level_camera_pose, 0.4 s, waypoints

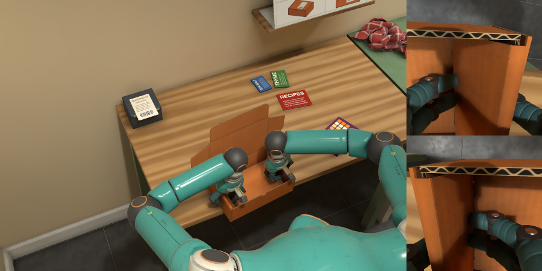R 229 1338 943, 14 97 20, -83 23 -51, 3, tips 0 -20 147, 12 0 142, -12 -1 141. L 46 1333 840, -11 99 5, -87 -7 -48, 34, tips 0 26 144, 12 -25 146, -12 -25 145. Base. Camera 1364, -2 77 64, 100 2 0
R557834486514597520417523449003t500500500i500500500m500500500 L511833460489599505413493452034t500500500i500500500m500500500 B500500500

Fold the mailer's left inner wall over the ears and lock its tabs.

R557835486514597520417523449000t500528487i500488494m500488494 L510832459501599512413507452010t500486497i500512498m500509499
